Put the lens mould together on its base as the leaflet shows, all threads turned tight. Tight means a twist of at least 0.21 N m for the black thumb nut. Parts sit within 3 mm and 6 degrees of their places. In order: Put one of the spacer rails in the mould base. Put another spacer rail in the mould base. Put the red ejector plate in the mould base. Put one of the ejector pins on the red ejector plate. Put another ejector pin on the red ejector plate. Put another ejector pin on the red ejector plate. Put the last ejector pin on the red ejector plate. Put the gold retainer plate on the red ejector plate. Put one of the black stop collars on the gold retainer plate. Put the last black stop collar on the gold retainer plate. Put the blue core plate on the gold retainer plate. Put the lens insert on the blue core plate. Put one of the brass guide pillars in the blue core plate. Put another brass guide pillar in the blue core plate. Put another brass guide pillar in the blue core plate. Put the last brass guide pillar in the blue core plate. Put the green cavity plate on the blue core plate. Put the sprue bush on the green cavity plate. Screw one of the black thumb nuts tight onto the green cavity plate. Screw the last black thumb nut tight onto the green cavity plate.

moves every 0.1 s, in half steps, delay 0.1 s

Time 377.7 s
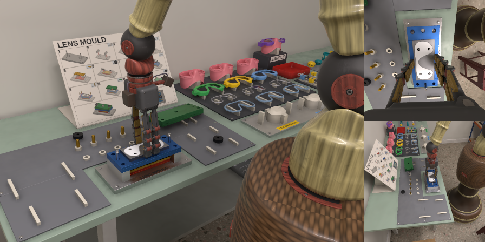C528 R477632455504600502559499419057e519475420

hold
hold
hold
hold
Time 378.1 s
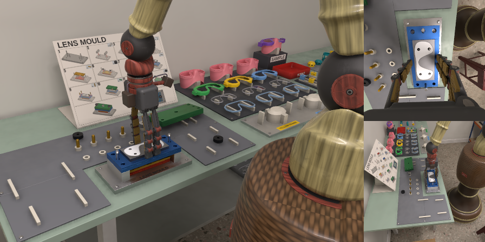C528 R477633455504600502559499419071e519475421

hold
R502496499
hold
R501496497
R503496496
hold
R502496499
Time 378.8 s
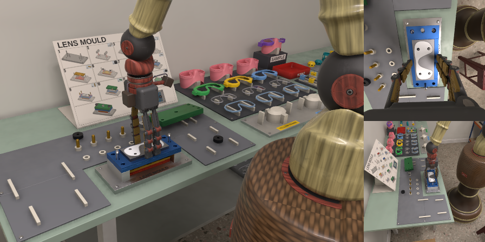C528 R477632455504600501559499419071e519475420

hold
hold
R490474503500510500500
R473454509500524500460
R444464521503548501460
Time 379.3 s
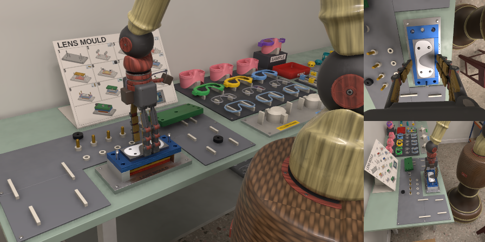C528 R475629455504600501555499416071e520474420

R419490529503572501460
R405506534501584502500
R403508535502586504500
R409510532503584505460
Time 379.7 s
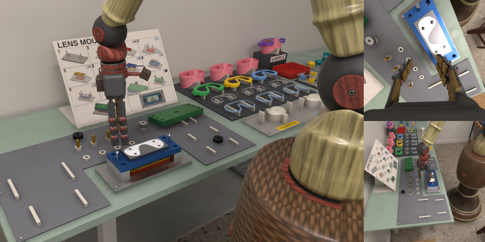C528 R457628462505600500503500400065e513478422

R410510531504584504462
R410512531503586505500
R410514531503584505500
R424518527503570505500
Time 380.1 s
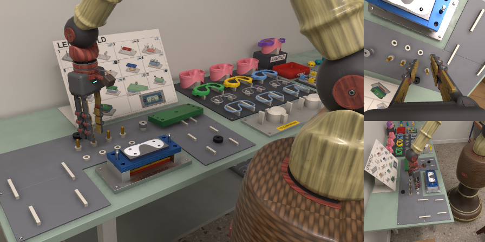C528 R437631469502600499443501418032e502489427

R444518521503552505500
R472510512502528504500
hold
hold
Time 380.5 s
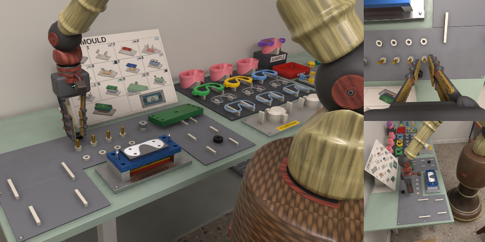C528 R426634473501600500419501441024e495498429

hold
hold
hold
hold
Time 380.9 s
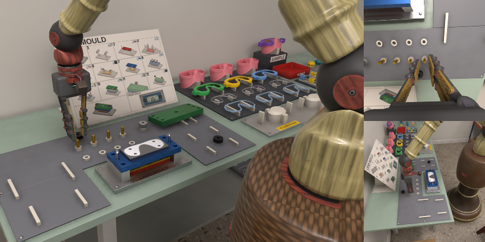C528 R426634473500600500420500440024e495498429

R502498499
hold
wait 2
R502510499
R502522499
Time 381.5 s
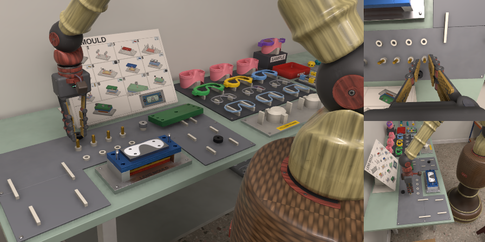C528 R426635473500600500420500440024e495498429

R502526499
R500518500501500502500
R502508499
R504500498
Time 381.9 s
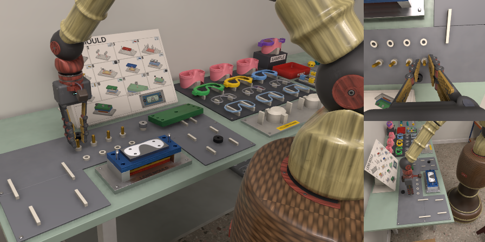C528 R426640473500600500420500440024e494501430

hold
R502496499500500500476
hold
hold
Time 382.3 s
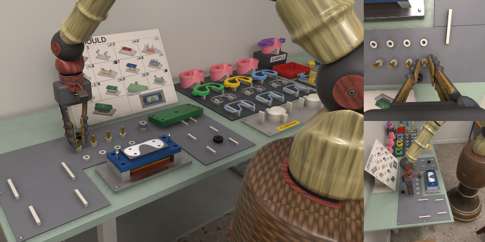C528 R426640473500600500420500440024e494501430

hold
hold
hold
hold
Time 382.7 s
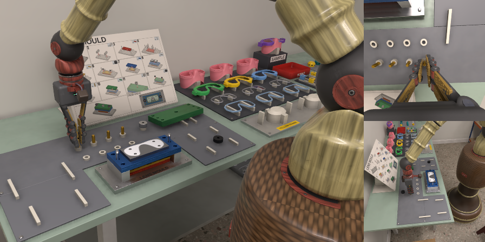C528 R426640473500600500420500440009e494501430

hold
hold
hold
hold
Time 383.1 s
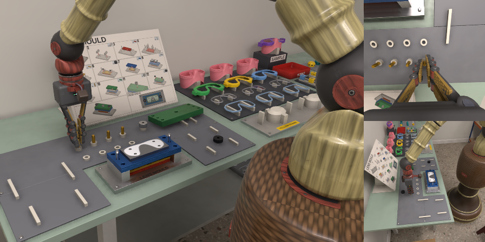C528 R426640473500600500420500440008e494501430

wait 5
R503468496
R506442495
R519432484
R534442470
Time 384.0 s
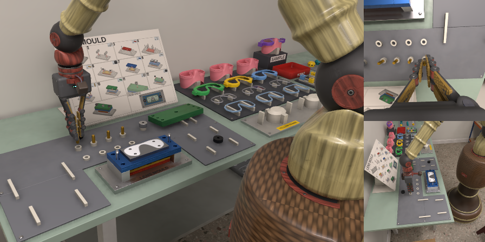C528 R428631471499600500420500440008e497494428

R542454459
R550466453
R553472449
R553472449
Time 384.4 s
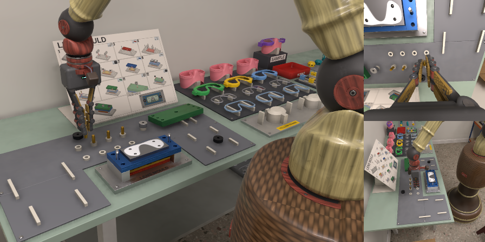C528 R437624463499600501420500440008e503485423

R554472451
R555472453
R554472451
R554472451
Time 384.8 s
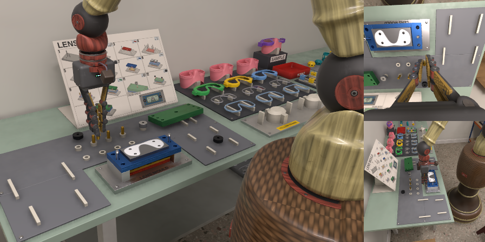C528 R448619452499600501420500440008e512476416

R554472451
R554476451
R554484451
R551496455
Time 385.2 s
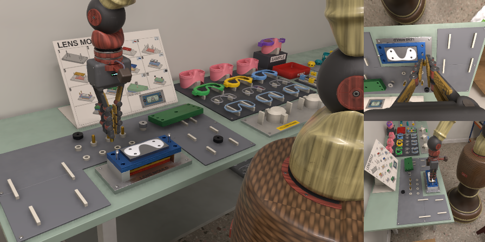C528 R460614441499600501420500440008e521467408

R536526469
R517552485
R504556496
R503542501
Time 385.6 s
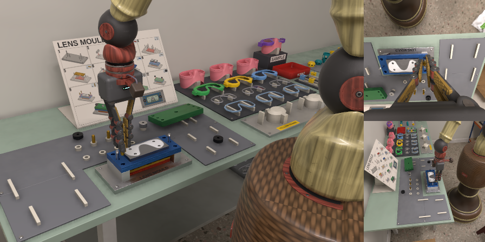C528 R466621435500600500420500440008e522467406

R504520500
hold
hold
hold
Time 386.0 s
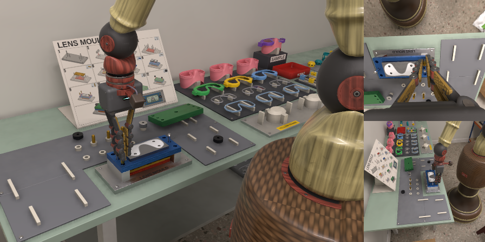C528 R466626435500600500420500440008e519470408

hold
hold
hold
R503498501
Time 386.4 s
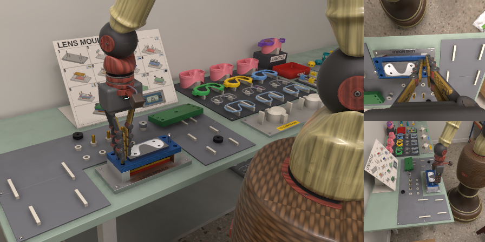C528 R466626435500600500420500440008e519470408

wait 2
R501496502
hold
R503500501
R503506501
R503512501
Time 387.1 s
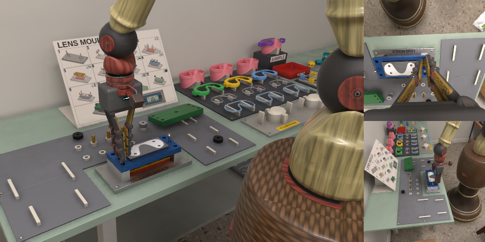C528 R466626435500600500420500440008e519471408

R503514501
R503514501
R502512499
R502508499
